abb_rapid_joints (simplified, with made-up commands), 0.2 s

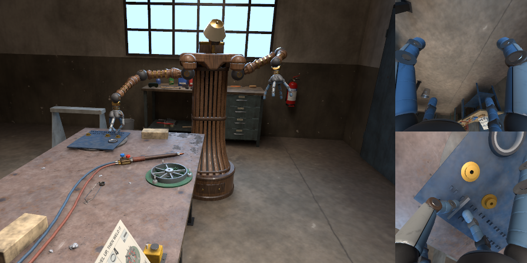R joints 104 88 -112 80 94 -60 75, 377 -883 819, 13 -2 -99, -18 -98 0, 16, tips 0 -18 179, 146 0 158, 0 18 179, -146 0 158. L joints 95 116 -84 127 102 -64 -3, 550 478 1164, 32 4 -95, -75 61 -23, 195, tips 0 110 179, 110 0 179, 0 -110 179, -110 0 179. Torso joints 313. Base. Camera 2743 -387 1571, -95 9 -31, 9 100 3
T_ROB_R: MoveAbsJ [104.4,87.6,-112.3,80.1,93.9,-60.1,75.1], v10, fine, tool0;
T_ROB_R: g_MoveTo 15.8;
T_ROB_R: Set_thumb [0.0,-17.9,178.8];
T_ROB_R: Set_index [145.8,-0.1,157.9];
T_ROB_R: Set_middle [0.3,17.5,178.8];
T_ROB_R: Set_ring [-145.8,0.1,157.5];
T_ROB_L: MoveAbsJ [95.1,116.5,-84.2,126.5,102.0,-64.2,-3.2], v10, fine, tool0;
T_ROB_L: g_MoveTo 195.4;
T_ROB_L: Set_thumb [0.0,109.7,178.8];
T_ROB_L: Set_index [109.8,0.0,178.8];
T_ROB_L: Set_middle [0.0,-109.8,178.8];
T_ROB_L: Set_ring [-109.8,0.0,178.8];
Set_torso [313.3];
Set_base [0.0,0.0,0.0];

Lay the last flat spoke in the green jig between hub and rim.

T_ROB_R: MoveAbsJ [104.3,86.5,-112.8,79.5,93.0,-59.4,75.1], v80, fine, tool0;
T_ROB_R: g_MoveTo 15.7;
T_ROB_R: Set_thumb [0.0,-17.1,179.0];
T_ROB_R: Set_index [145.7,-0.1,158.0];
T_ROB_R: Set_middle [0.3,16.6,178.0];
T_ROB_R: Set_ring [-145.9,0.1,157.4];
T_ROB_L: MoveAbsJ [95.1,116.4,-84.3,126.6,101.9,-64.2,-3.2], v10, fine, tool0;
Set_base [-0.1,-0.2,0.0];
